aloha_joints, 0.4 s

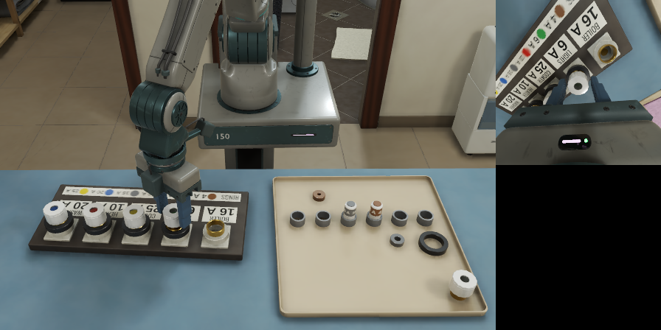R joints 3 28 -18 108 12 45 -166, 518 -143 82, 1 0 -100, 65 76 0, 48. Torso joints 472. Base. Camera 1145 -11 710, -77 0 -64, 1 100 -1
[0.045, 0.481, -0.321, 1.892, 0.203, 0.791, -2.904, 0.43, 0.472, 0.000, 0.000, 0.000]

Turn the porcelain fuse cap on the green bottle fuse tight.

[0.046, 0.481, -0.322, 1.893, 0.203, 0.792, -2.905, 0.07, 0.472, 0.000, 0.000, 0.000]
